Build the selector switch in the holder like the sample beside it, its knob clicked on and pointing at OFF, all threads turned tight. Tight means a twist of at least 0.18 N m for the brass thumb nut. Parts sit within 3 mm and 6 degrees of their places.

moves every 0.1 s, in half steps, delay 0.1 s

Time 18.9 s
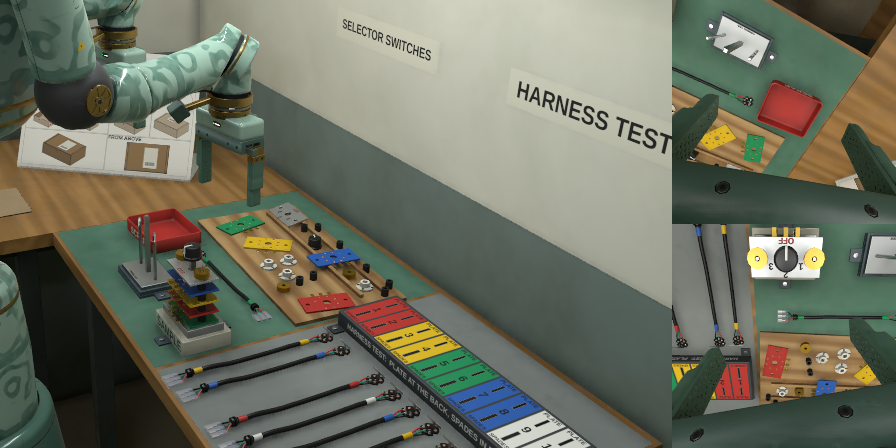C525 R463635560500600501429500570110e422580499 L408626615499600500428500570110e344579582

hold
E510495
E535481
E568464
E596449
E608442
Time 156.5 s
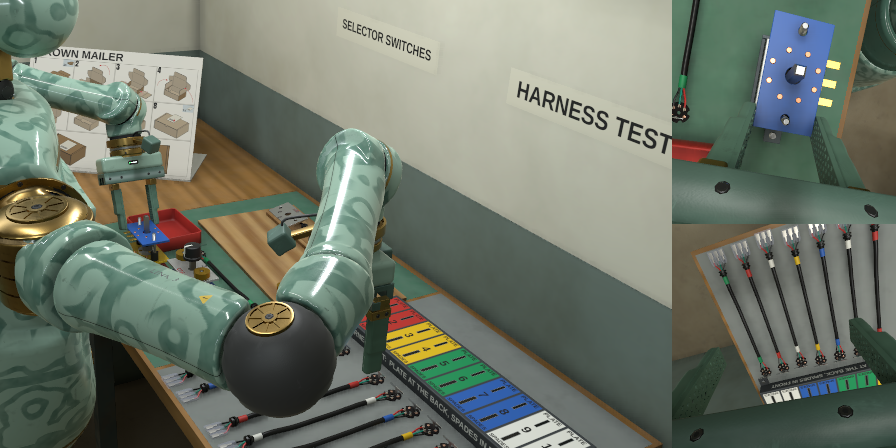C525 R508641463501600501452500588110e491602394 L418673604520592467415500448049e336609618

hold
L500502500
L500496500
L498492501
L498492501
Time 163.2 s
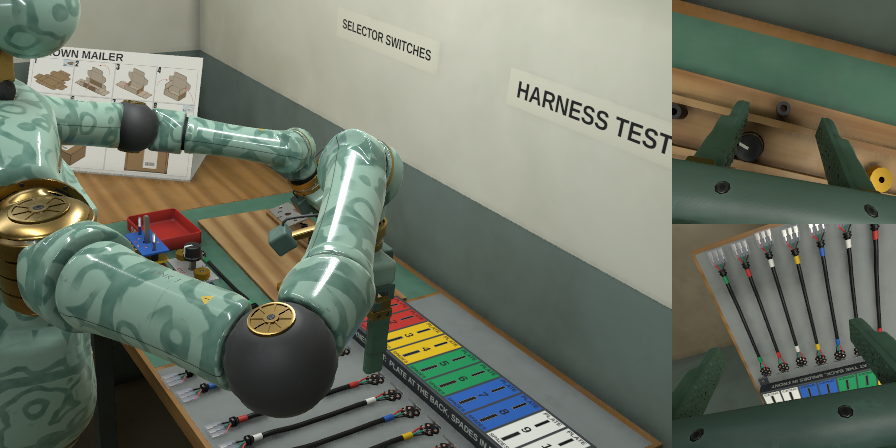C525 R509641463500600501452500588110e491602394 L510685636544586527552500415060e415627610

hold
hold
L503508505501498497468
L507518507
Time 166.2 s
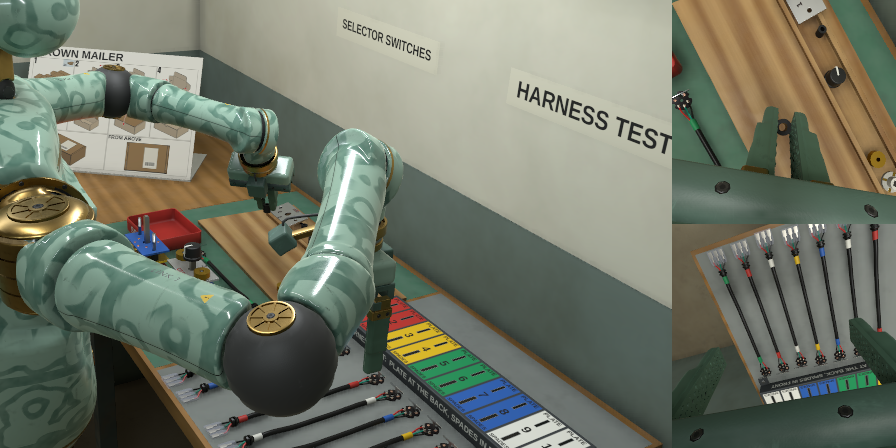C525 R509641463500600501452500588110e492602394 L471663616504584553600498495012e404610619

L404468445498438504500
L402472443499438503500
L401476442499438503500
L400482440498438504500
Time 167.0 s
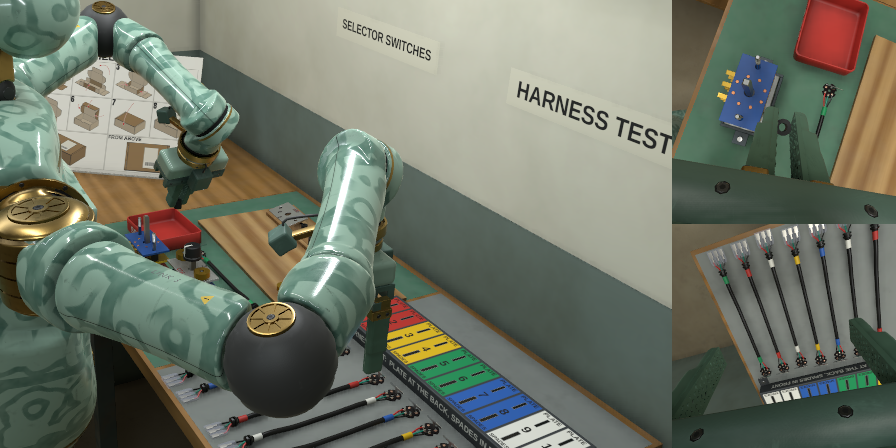C525 R509641463500600501452500588110e492602394 L432656593464585539573499568012e401585617

L472518482
hold
hold
hold
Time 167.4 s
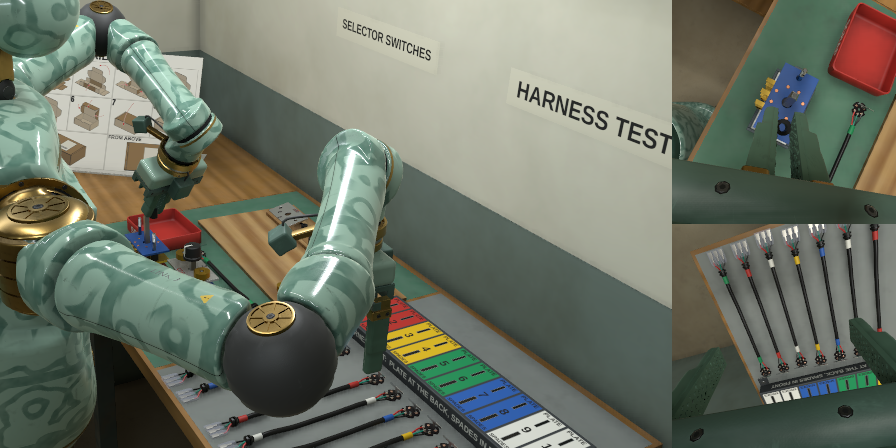C525 R509641463500600501452500588110e491602394 L427658589461585535568500573012e401586618

L501508497
L500518496
L500528496
L501532497
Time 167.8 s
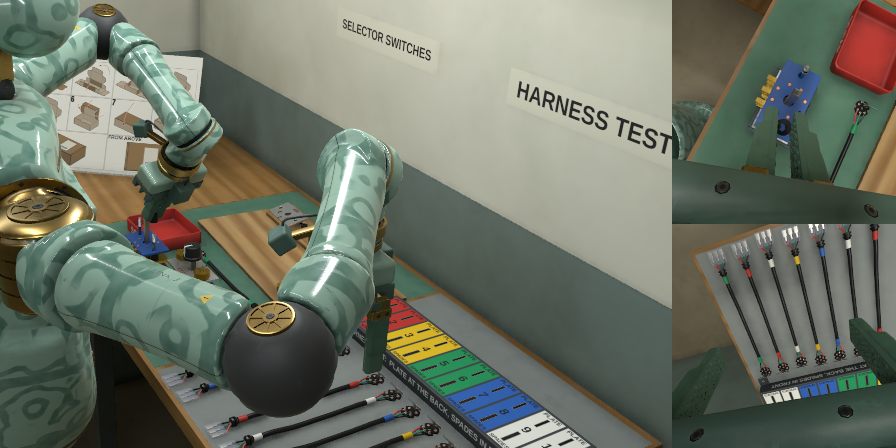C525 R509641463501600501452500588110e491602394 L427662589461585536568500573012e402589618

L500528500
L500524500
L499528498
L499534498
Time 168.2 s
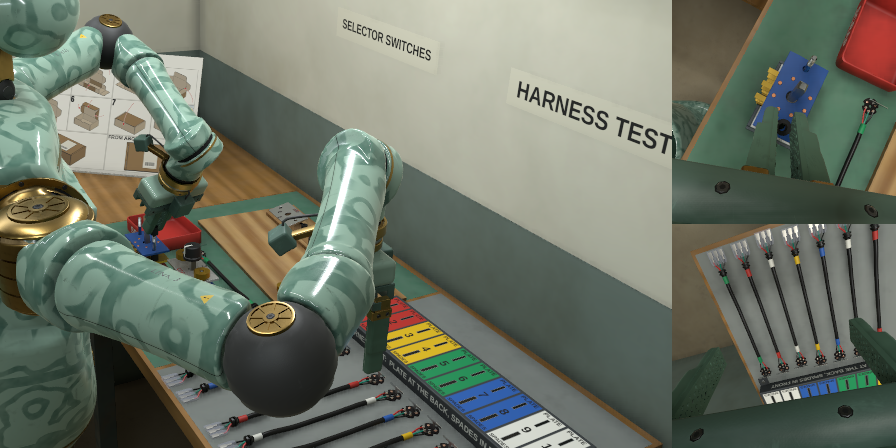C525 R508641463501600501452500588110e491602394 L427668589461585536568500573012e404593618

L499536498
L500530500
L498528501
L500510500
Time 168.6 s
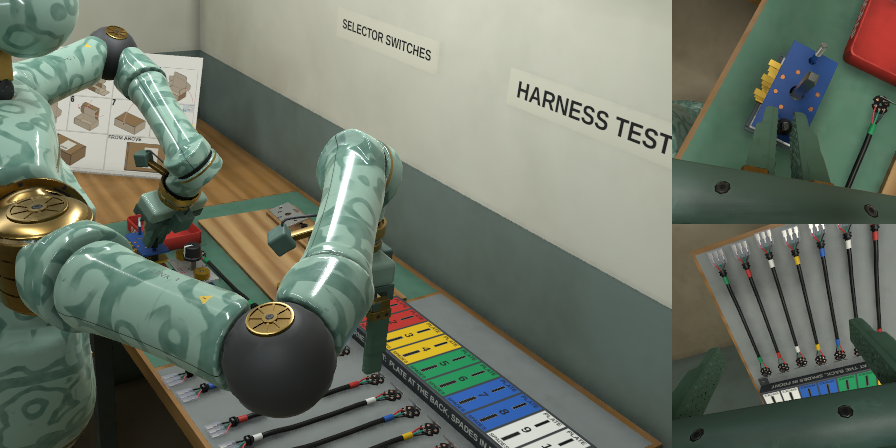C525 R509641463500600501452500588110e491602394 L427674589461585536568500573012e405597618

hold
hold
L499498498500500500516
hold
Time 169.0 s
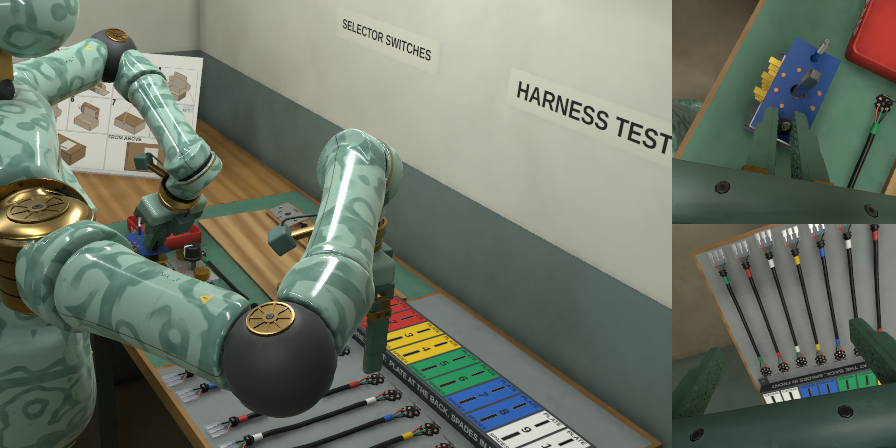C525 R509641463501600501452500588110e491602394 L427674589461585536568500573012e405598618

hold
hold
L500496500
L499472503
L500446504
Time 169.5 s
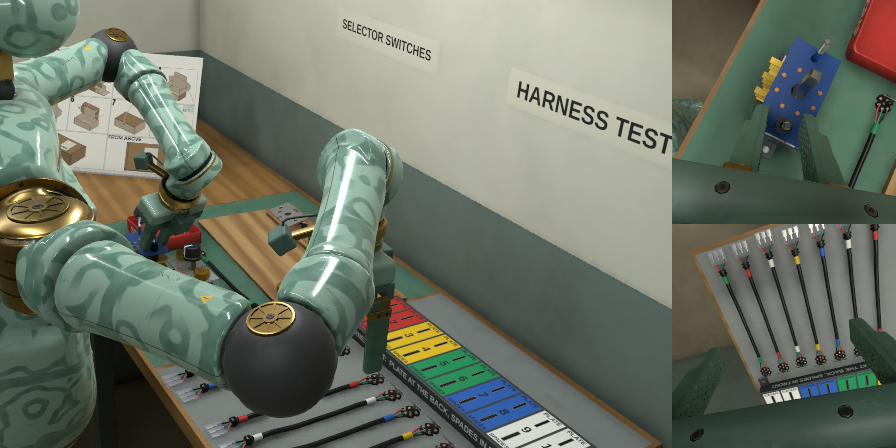C525 R509641463501600501452500588110e491602394 L427674589461585536568500573028e404596618

L510430515500508500500e483458499
L525434532500520500500
L548468557500538500500
L566508574501556502500
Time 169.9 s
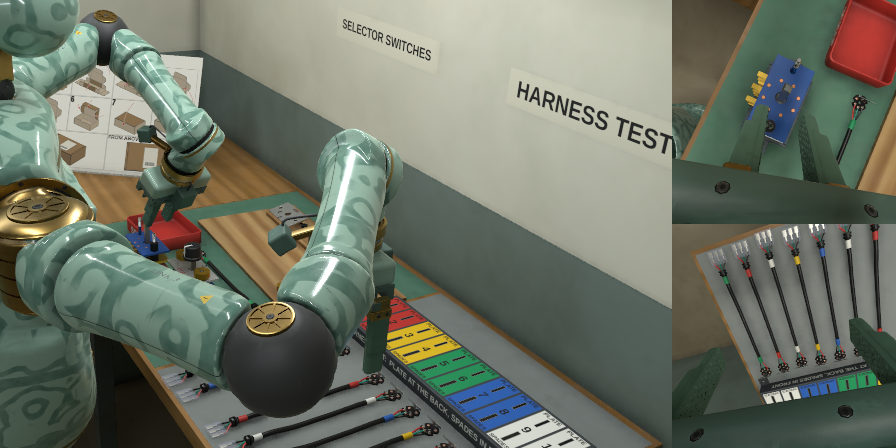C525 R508641463501600501452500588110e491602394 L431660593465585539575500566028e400590619

L576530582500566500500
L580534582499568498500
L578532581501570497500
L578532581502570499500
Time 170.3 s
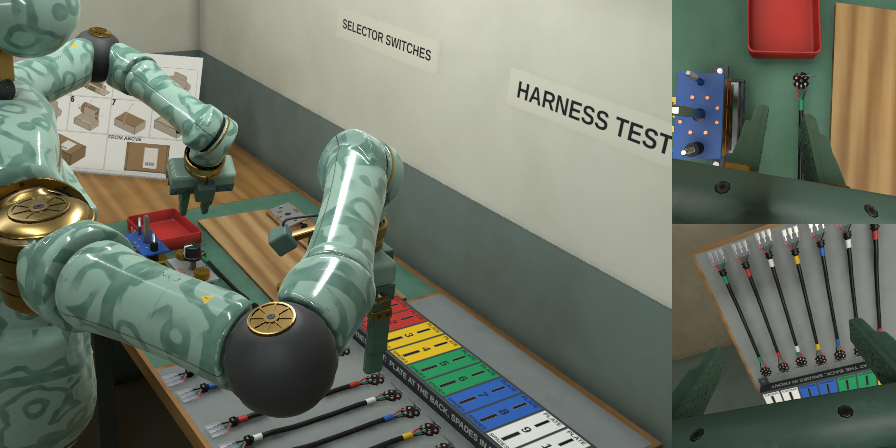C525 R509641463501600501452500588110e491602394 L445665608483586549595501532028e397601622

L578532581502570499500
L578534581501570497500
L578532578502570496500
L577532577502570496500
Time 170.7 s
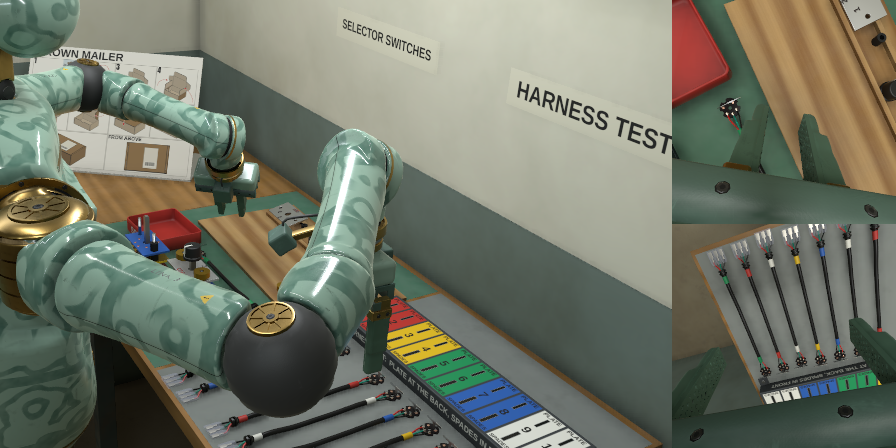C525 R509641463501600501452500588110e491602394 L462673627511586550597501478028e389617624

L578532574501572497500
L576532575501572497500
L576532575500568496500
L574530572500564496500
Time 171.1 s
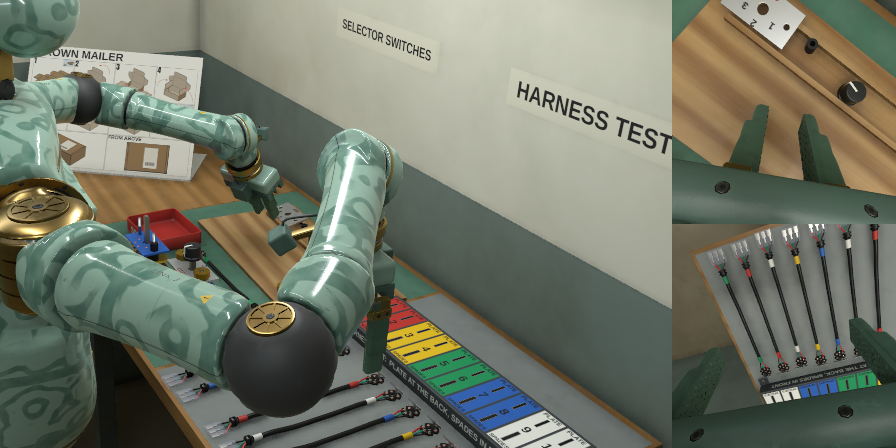C525 R509641463501600501452500588110e491602394 L478679643534586539575501434028e389621623

L562526560501548497500
L546520547502528496500
L523510525501512497500
L508504509
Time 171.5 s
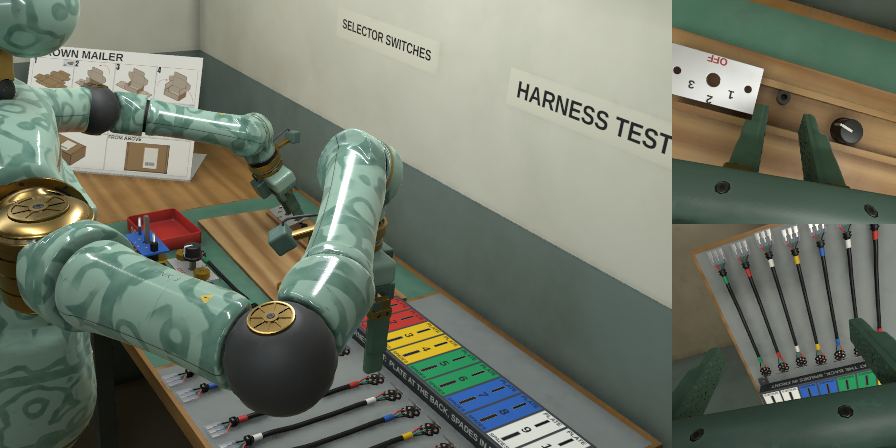C525 R509641463501600501452500588110e491602394 L490684654544585527553500415028e397624620

hold
hold
hold
hold
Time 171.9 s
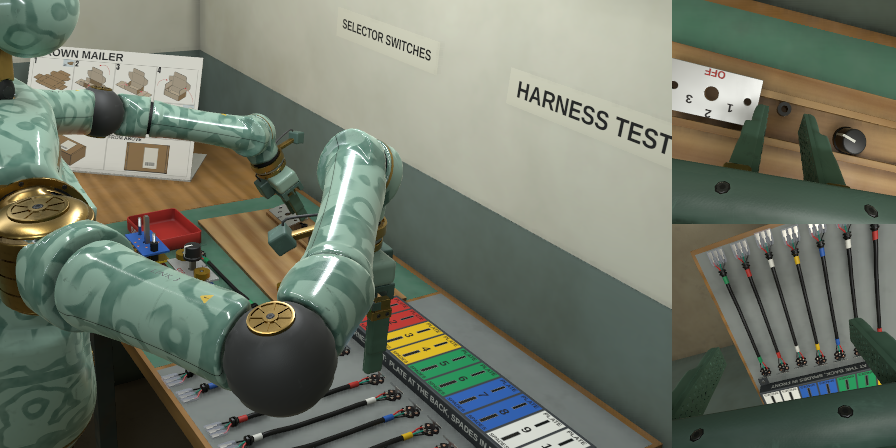C525 R509641463501600501452500588110e491602394 L490685655545585527552499415028e397624620

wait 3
L507516503
L516530506502500499500
L518538505
L513534506
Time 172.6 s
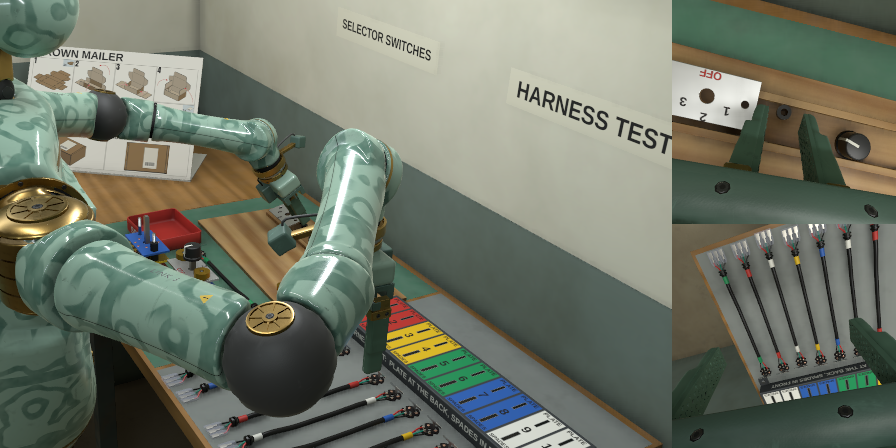C525 R508641463501600501452500588110e491602394 L491688656545585527552500415028e400626618

L507520503
L501506502
hold
hold
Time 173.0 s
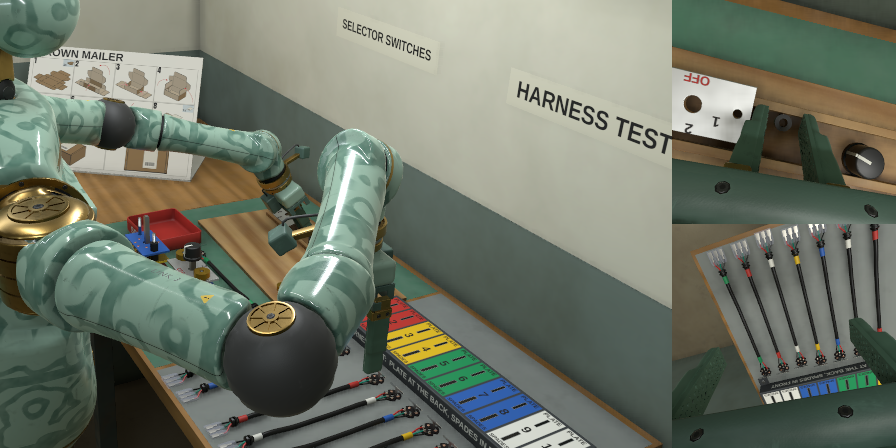C525 R509641463501600501452500588110e491602394 L493693656545585528552500415028e403628616

hold
hold
L500496500
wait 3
L500500500500500500481
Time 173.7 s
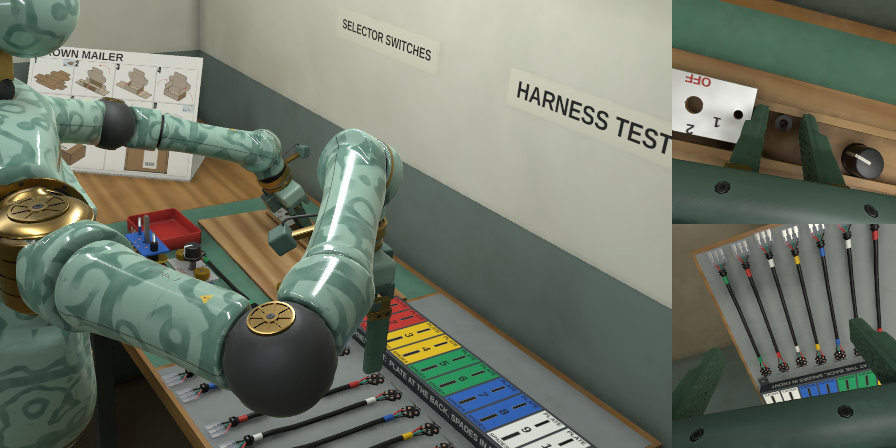C525 R509641463501600501452500588110e491602394 L493692657545585528552500415028e403628616

hold
hold
hold
L496484498500498500500
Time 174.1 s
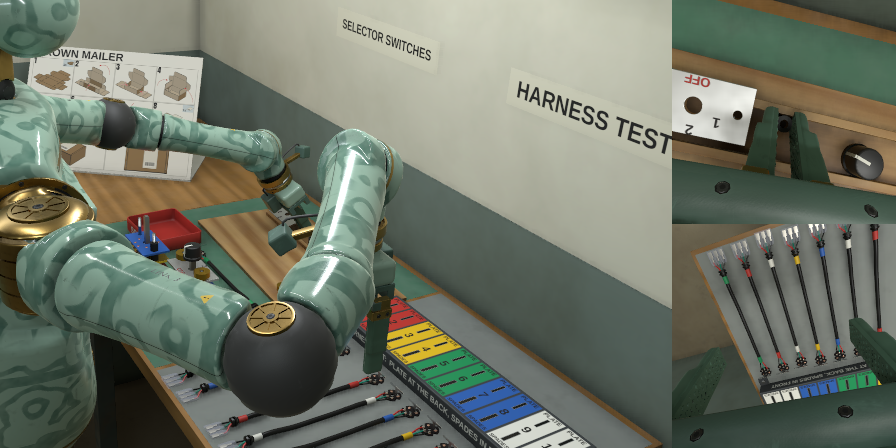C525 R509641463501600501452500588110e491602394 L494692657545585528552500415012e403628616

L493460497500496500497
L480444487500480500505
L455446474501456502500e461462525
L439454468501438502500
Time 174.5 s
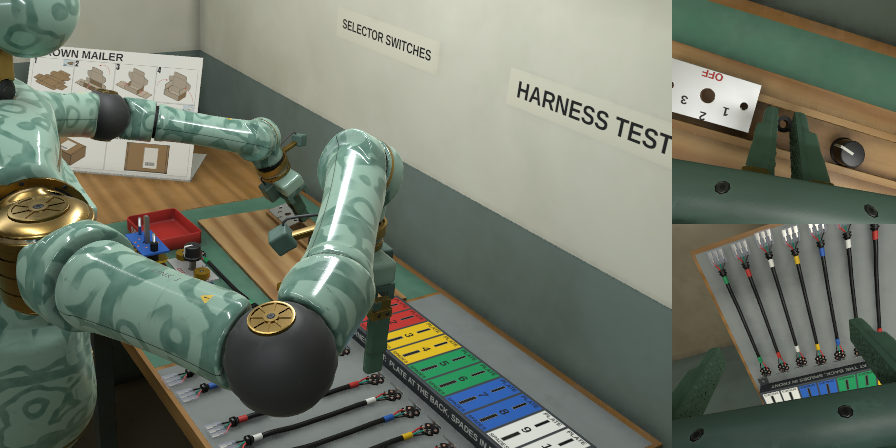C525 R509641463500600501452500588110e491602394 L489683654540585535565500424012e398623620

L434464466500430500500
L434472466500428500500
L435474465499426503500
L435472465499426503500
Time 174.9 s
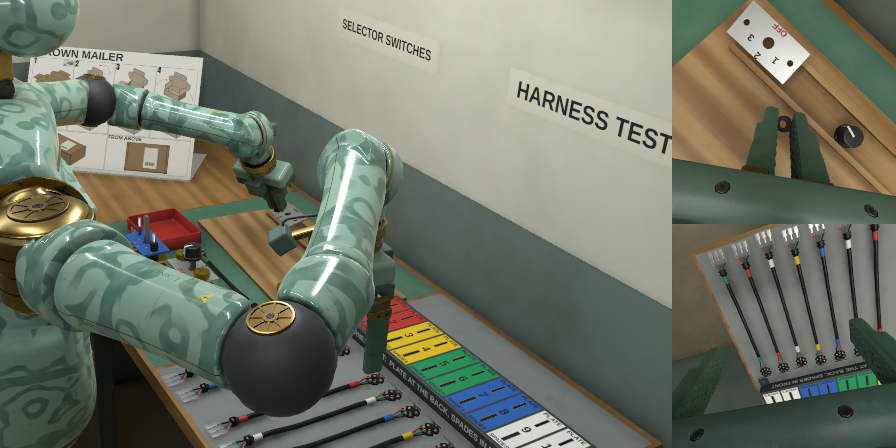C525 R509641463500600501452500588110e491602394 L476676647519585550594500465012e394619622

L435472461501426502500
L433472462501426502500e516472499
L434472459499428503500
L434472459498428501500
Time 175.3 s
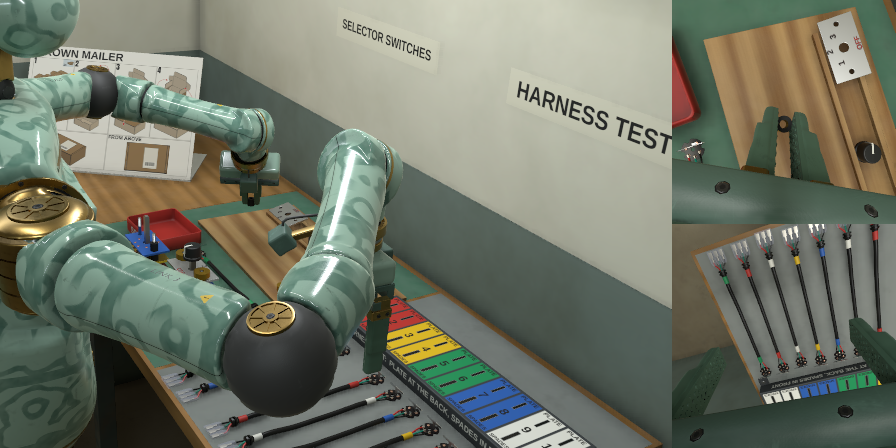C525 R509641463500600501452500588110e491602394 L464671640495584553600499510012e396616622

L434472456498426501500
L434472456499426503500
L435472454499426503500
L435472454499426503500
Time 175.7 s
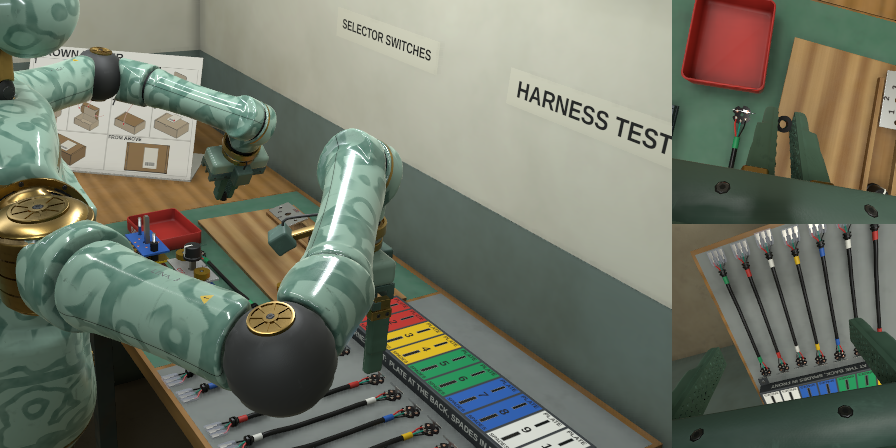C525 R509641463501600501452500588110e491602394 L449665629467585542578499563012e398605622

L437472453498426501500
L437472450498426501500
L437474450498426501500
L439476449499426503500
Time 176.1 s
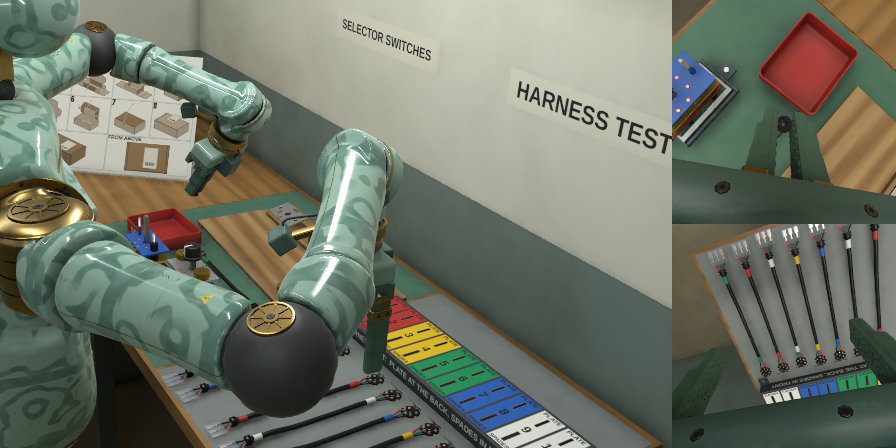C525 R509641463500600501452500588110e491602394 L437660619451585520537499593012e395594622

L438480447498426501500
L437484445498426501500
L435488442498428501500
L441498448498442501500
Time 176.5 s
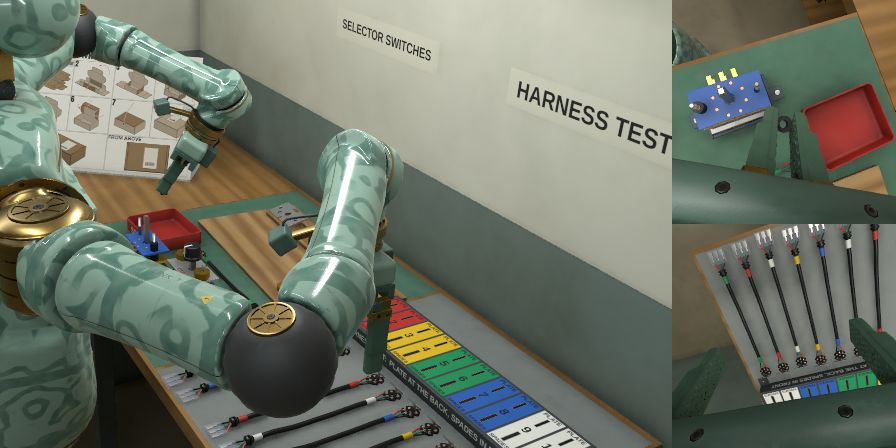C525 R509641463500600501452500588110e491602394 L424656608448585493486500599012e384588623

L458512463498466501500
L477516479498484501500
L492510491
L498502497
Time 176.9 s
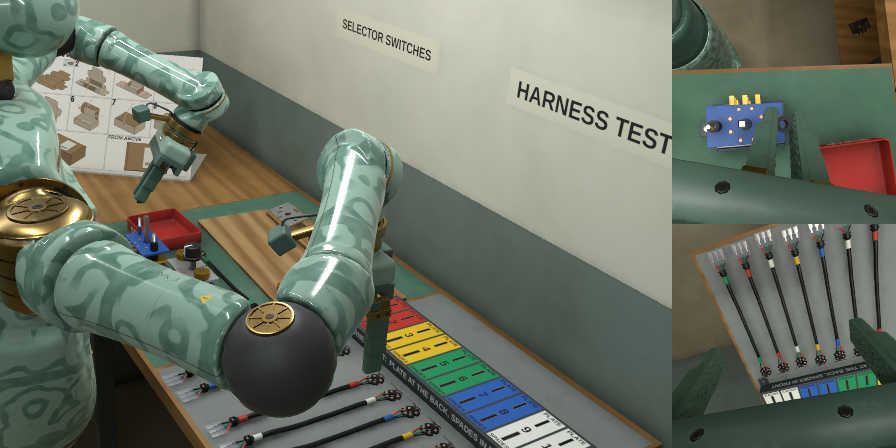C525 R509641463500600501452500588110e491602394 L418659603449585484470500595012e378590624

hold
hold
L497506499
L496516498
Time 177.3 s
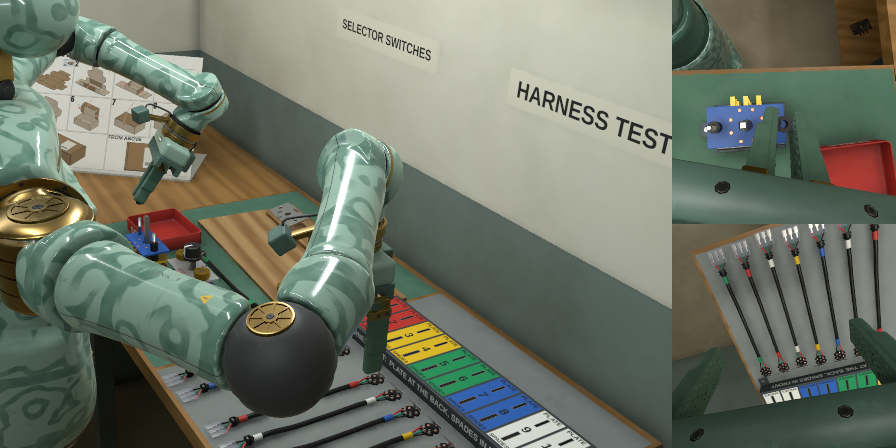C525 R509641463501600501452500588110e491602394 L418659603449585484470500595012e378590624

L496526498
L499532498
L500528500
L499524498
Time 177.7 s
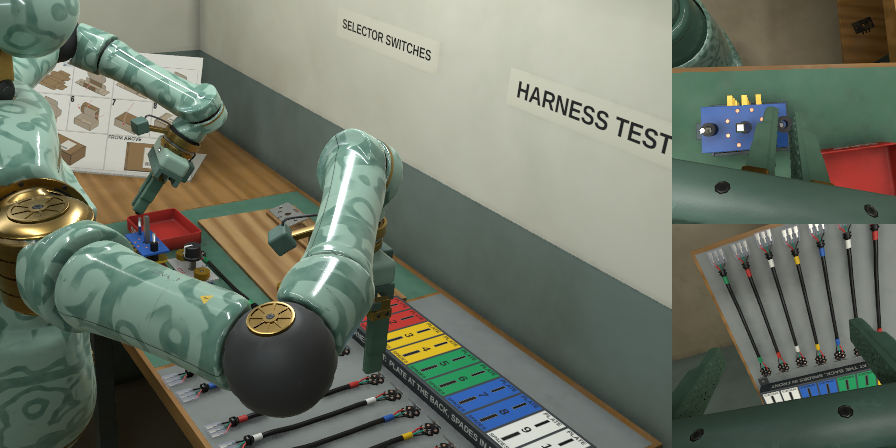C525 R509641463501600501452500588110e491602394 L418665603449585484470500595012e379593625

L497528499
L499534498499500498500
L500536500
L500530500
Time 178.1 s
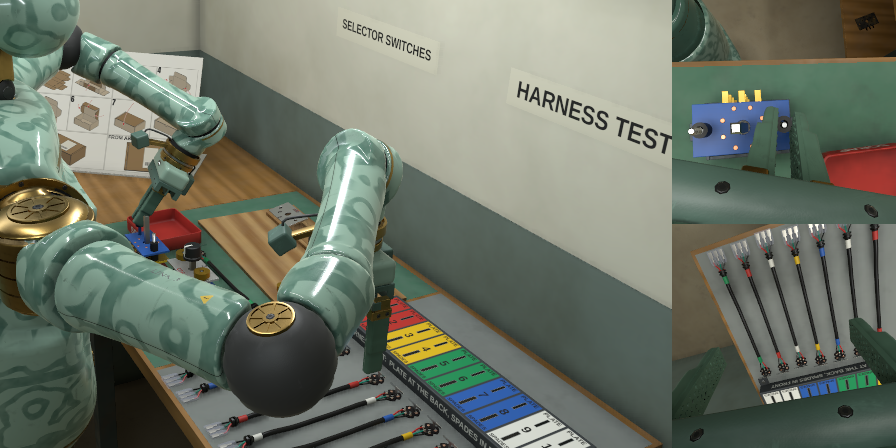C525 R508641463501600501452500588110e491602394 L418671603449585484470501595012e380596625

L497526499
hold
hold
hold
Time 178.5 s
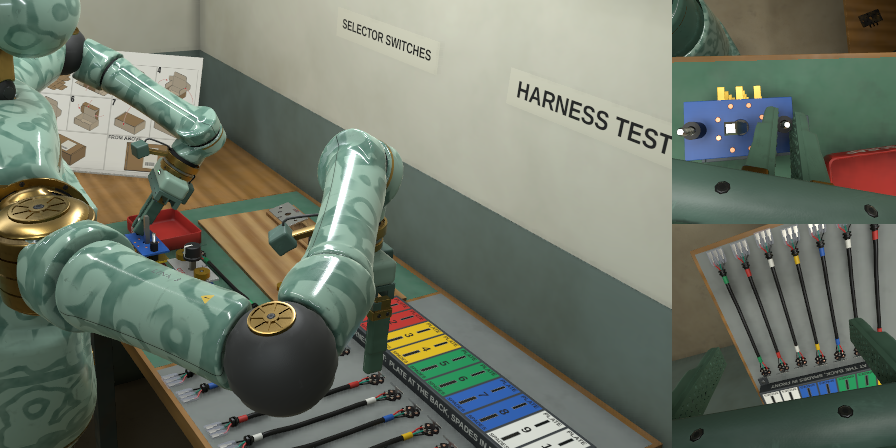C525 R509641463501600501452500588110e491602394 L417674603450585484470501595012e381598625

L500498500500500500510
L500500500500500500509
L500496500
L499474498
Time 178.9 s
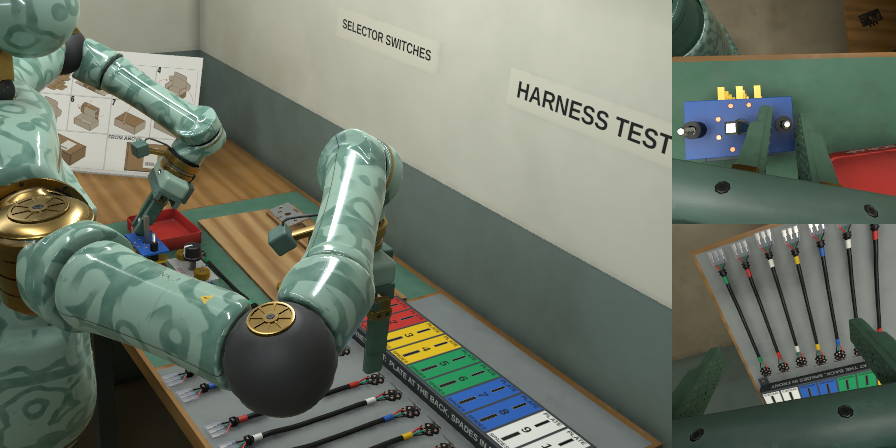C525 R509641463501600501452500588110e491602394 L418674603450585484470501595021e381598625

L502448499500502500500
L514430500500510500500
L532428501500522500500
L558458501501542497500
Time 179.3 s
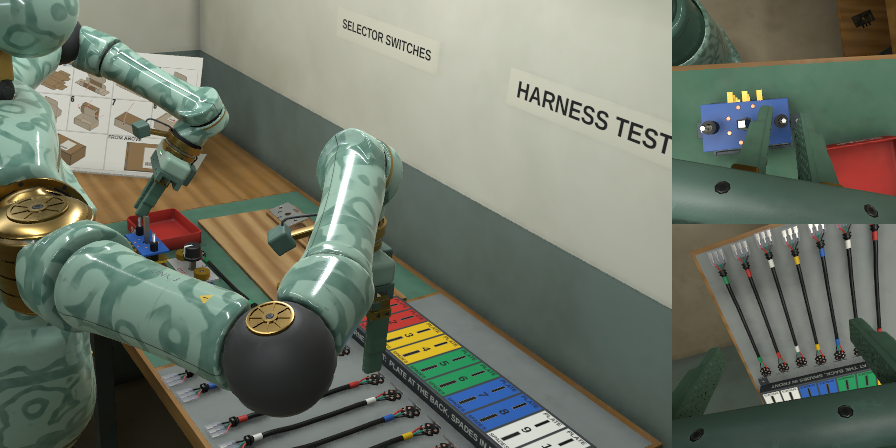C525 R508641463501600501452500588110e491602394 L421662603449585488478501597021e382591624

L575496502501560497500
L578518500501570497500
L578522500500572496500
L578522500498572494500
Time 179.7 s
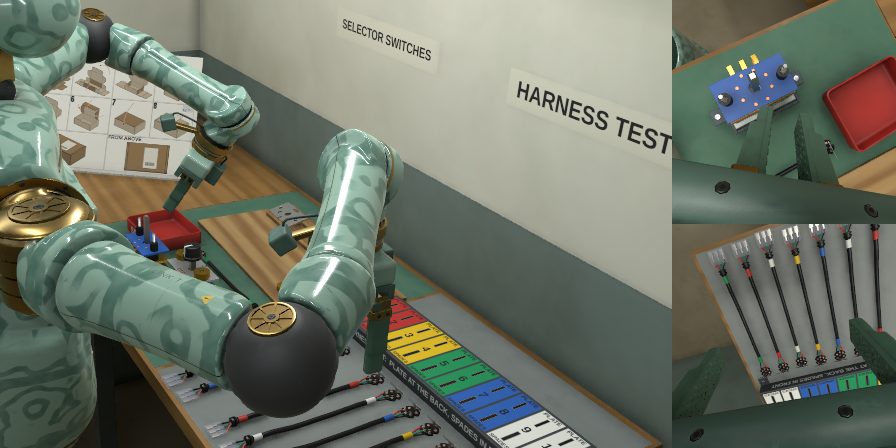C525 R509641463501600501452500588110e492602394 L437663603451586511524501597021e399592620

L579522502497570492500e551538484
L581522501497570495500e547548484
L580522499497572495500e538546485
L582522498497572495500e535548485
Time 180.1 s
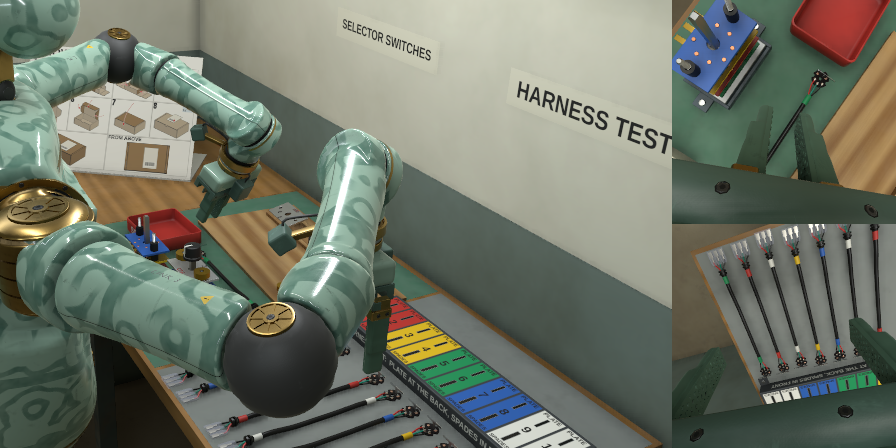C525 R509641463501600501452500588110e492602394 L453667603465588531568501573021e409600616

L583520497496572493500
L582522495495572496500
L582520495495572496500
L584520494495570496500
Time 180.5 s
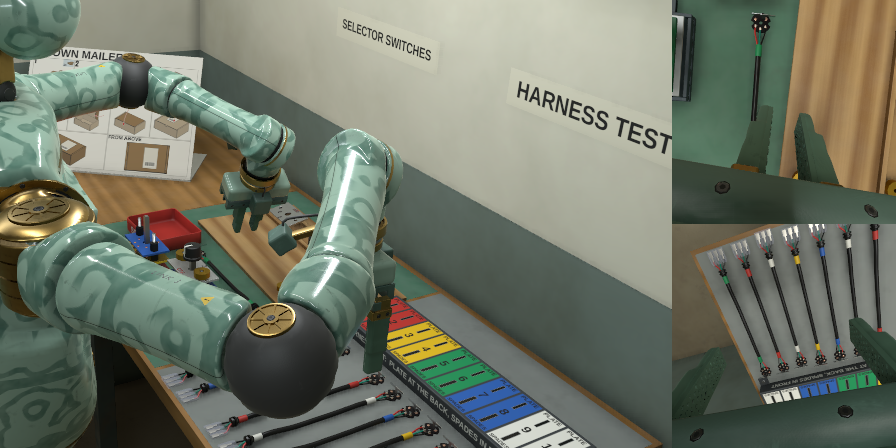C525 R509641463501600501452500588110e492602394 L470671602486590541595502530021e415610613

L583520492495570496500
L583520492494572499500
L582520491494572499500
L582520491494572499500
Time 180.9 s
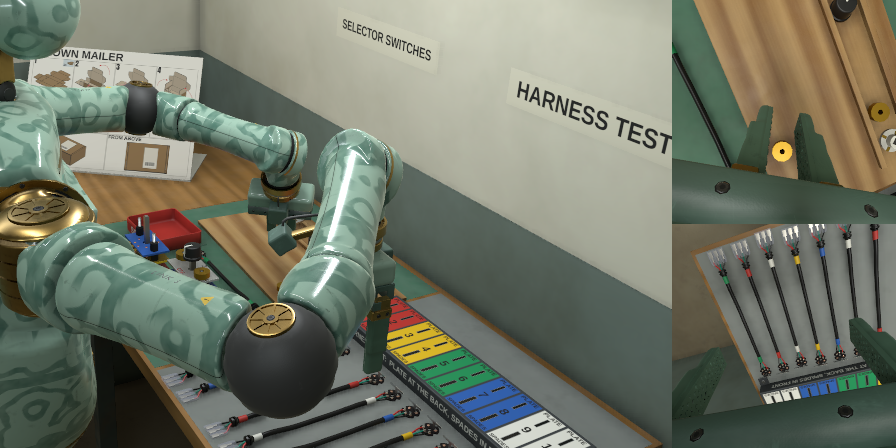C525 R509641463501600501452500588110e492602394 L488675601506592538598502480021e418621609

L582520488494572499500
L582520488494572499500
L581520489497572499500
L582522488497572499500
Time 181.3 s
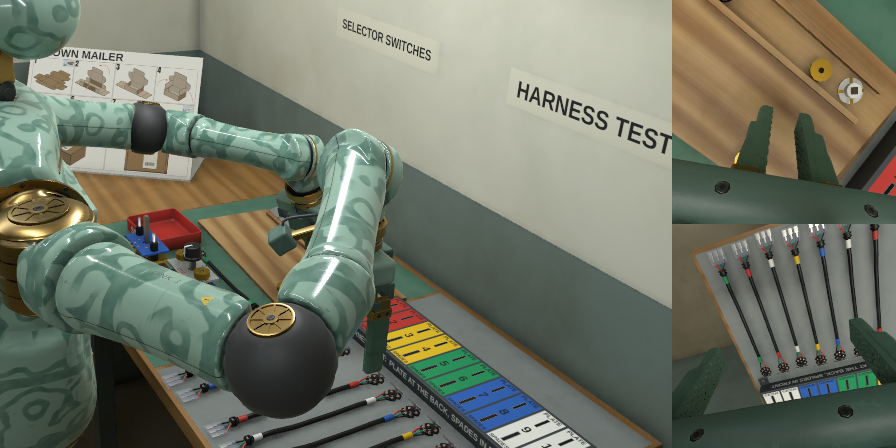C525 R509641463501600501452500588110e492602394 L505679599522594527576501435021e423627603

L584520487496568500500
L576518489497550499500
L561516492499532498500
L536510496
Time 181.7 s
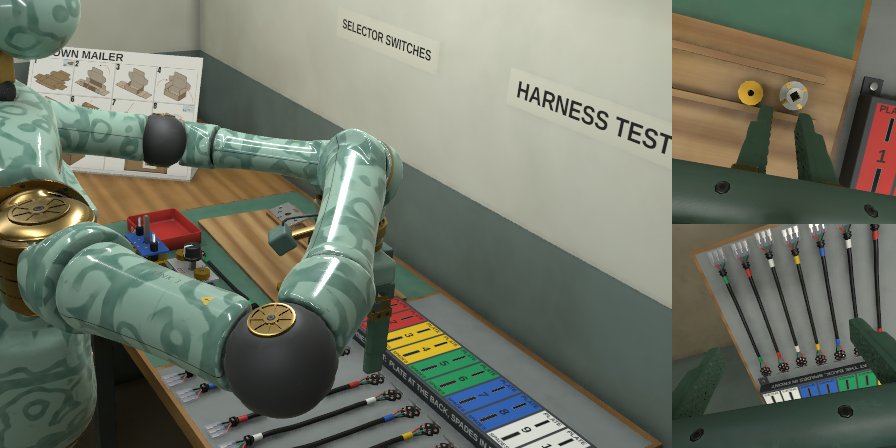C525 R509641463501600501452500588110e492602394 L519683596529594516549500413021e430628596

hold
hold
hold
hold
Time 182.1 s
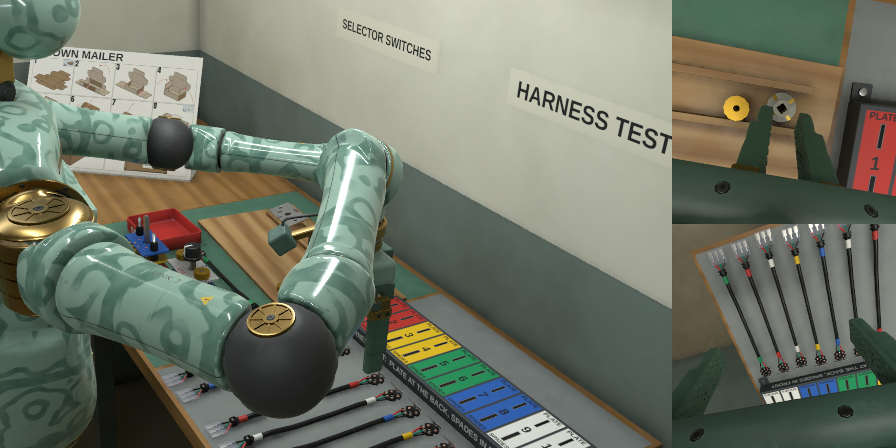C525 R509641463501600501452500588110e492602394 L522684596530594515546499411021e433628591

hold
L503510501500502500508
L507522503
L508528505
L506528506502500499500
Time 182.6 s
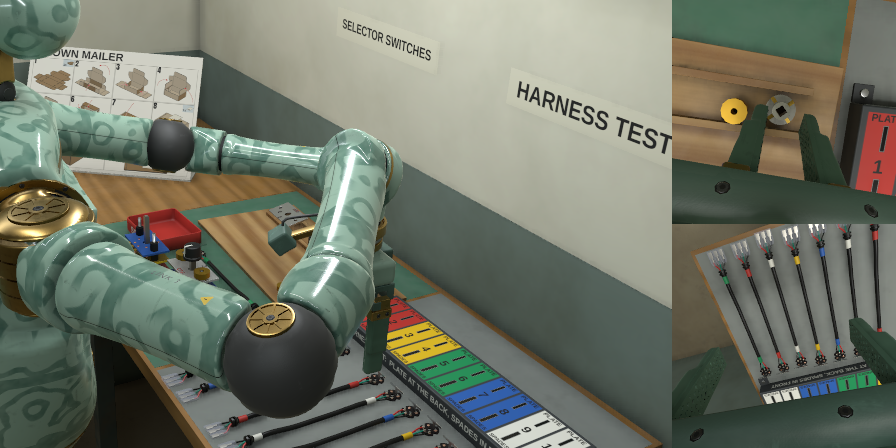C525 R509641463501600501452500588110e492602394 L523687597530594514545499411029e434629589

L505526504
L505524504
hold
L500504500
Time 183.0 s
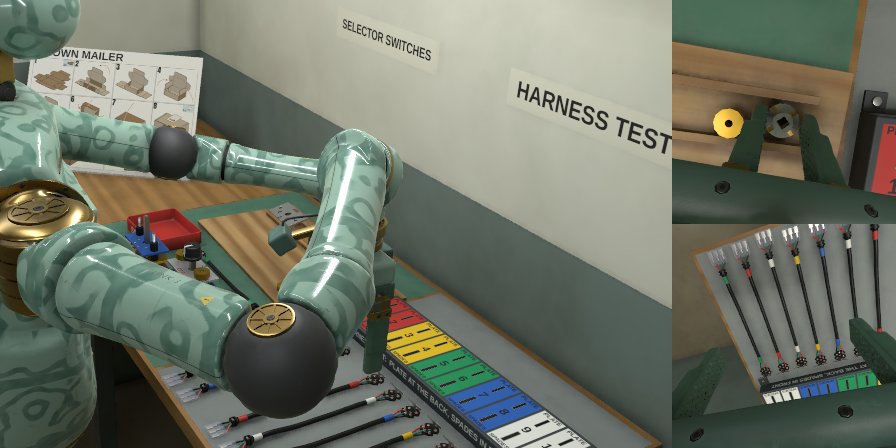C525 R509641463501600501452500588110e492602394 L524692598530594515545500411029e436630586

hold
hold
L499498498500500500484
hold
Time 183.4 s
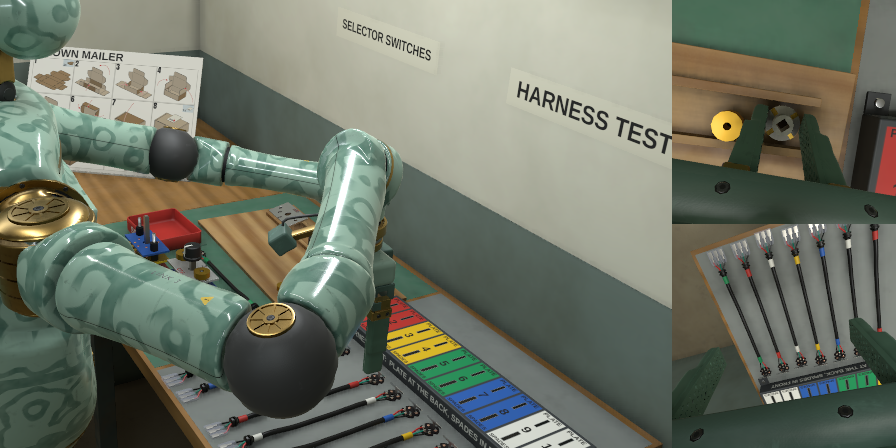C525 R509641463501600501452500588110e492602394 L524692598530594515545500411029e436630586

hold
L500500500500500500494
L497484499500498500500
L491458501500496500500
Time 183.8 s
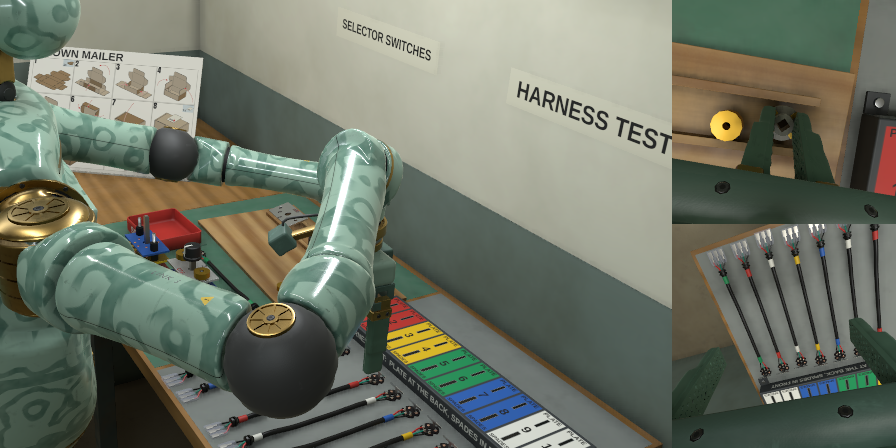C525 R509641463501600501452500588110e492602394 L524692597530594515545500411017e436630586

L468442502500480500500e473478548
L431444503500458500500
L403454505500438500500
L394462505499428503500
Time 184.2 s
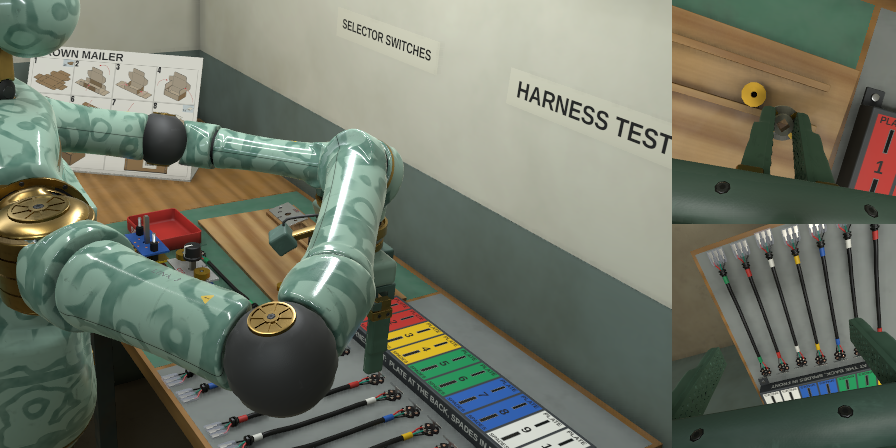C525 R508641463500600501452500588110e491602394 L512680598526594523567499426017e427627599

L395466503499424503500
L395468503499424503500
L393466504499424503500
L392466502499424503500e470448535
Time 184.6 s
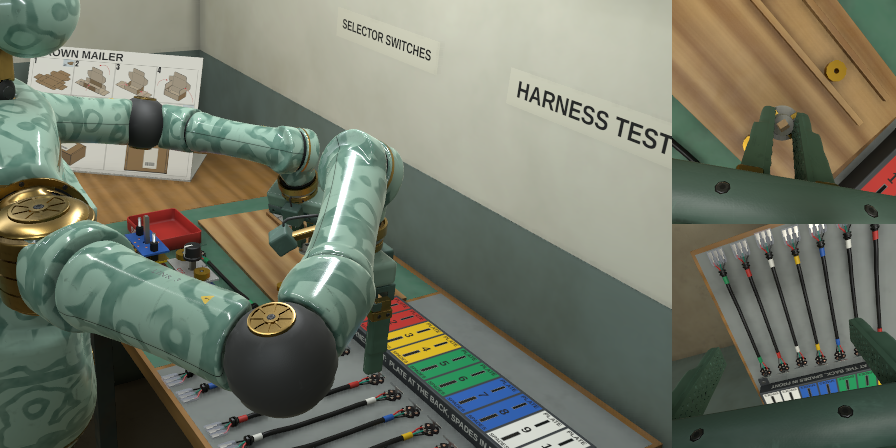C525 R509641463500600501452500588110e491602394 L491673598511594533596499471017e418622609

L394466501499422503500
L394468501499422503500
L393468499498422504500
L393466499498422504500
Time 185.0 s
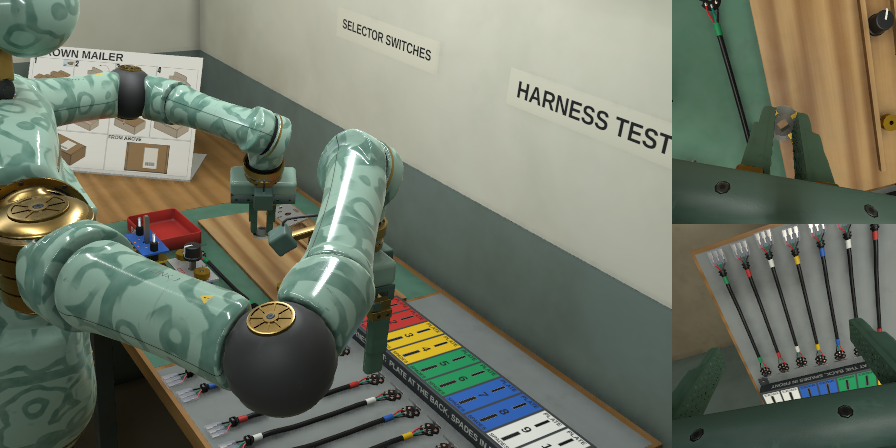C525 R509641463500600501452500588110e491602394 L469666598493594533597499524017e410610616

L394464497499422503500
L395466495499424503500
L394468494499424503500
L394470494499422503500
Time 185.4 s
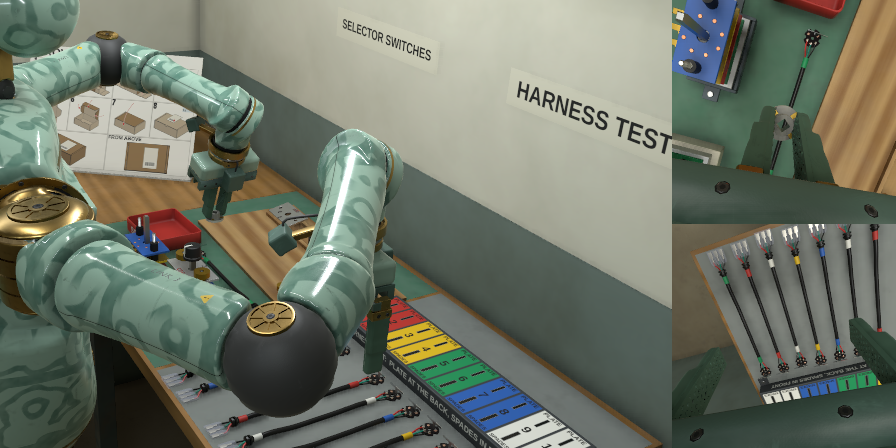C525 R509641463500600501452500588110e491602394 L447660597477594524570499571017e399597621

L392474495499424503500
L391482493499428503500
L406496493499444503500
L435510494499466503500
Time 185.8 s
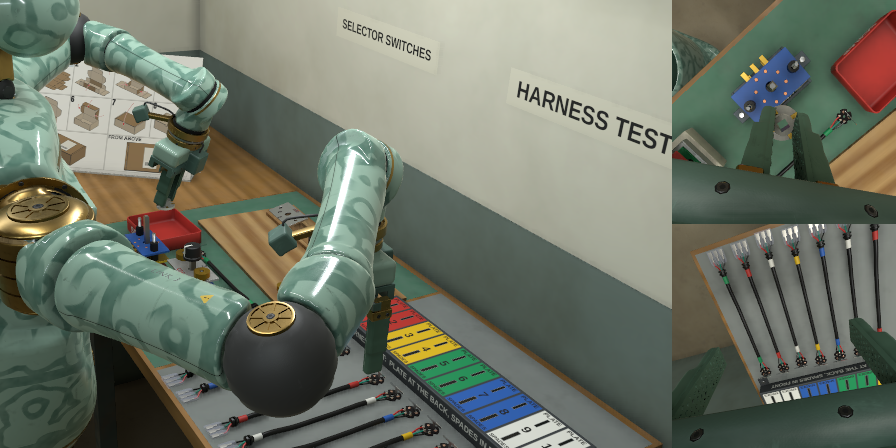C525 R508641463500600501452500588110e491602394 L426656596468594510529500596017e381592624

L463516498498486501500
hold
L497502499500498500500
hold
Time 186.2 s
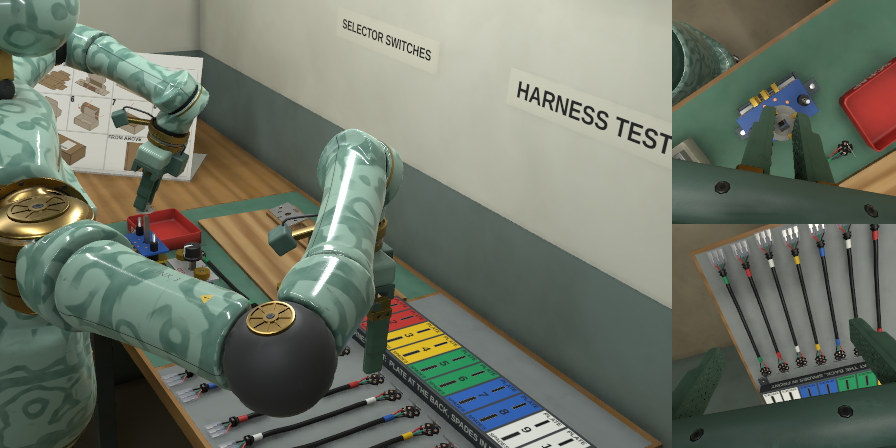C525 R509641463500600501452500588110e491602394 L422658596467594507523501597017e377593625

hold
L502506499
L504514500
L503520501
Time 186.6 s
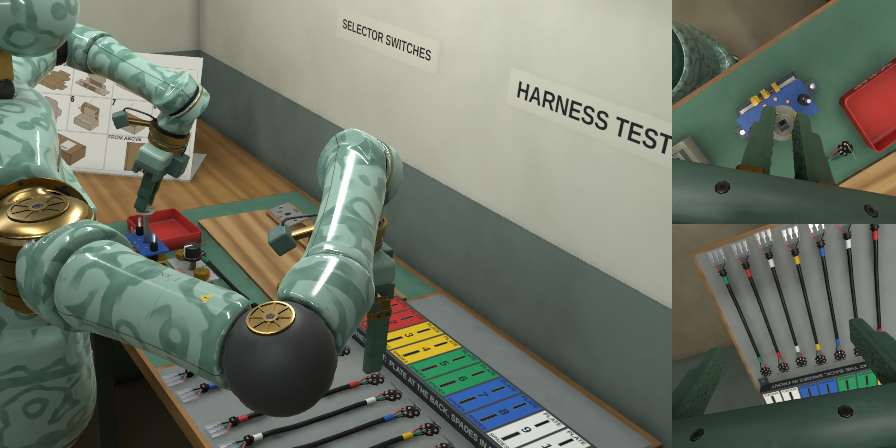C525 R509641463501600501452500588110e491602394 L422659596467594507522501597017e378593625

L502524499499498498500
L499538498
L500552500
L500552500
